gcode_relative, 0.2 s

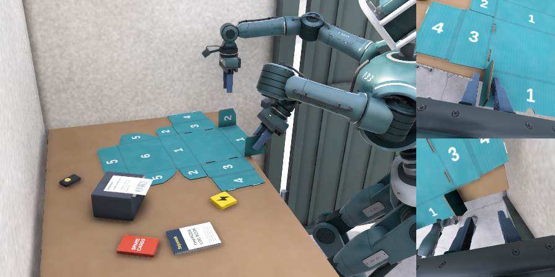R 606 -203 127, -3 7 -100, 49 -87 -7, 45. L 435 57 45, 50 36 -79, 63 -78 4, 24. Base. Camera 172 1358 756, 28 -84 -47, -95 -32 1

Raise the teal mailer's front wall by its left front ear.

T2 G91 G1 X-0.1 Y0.6 Z-6.8 A5.7 B-4.8 C0.2 S18.2
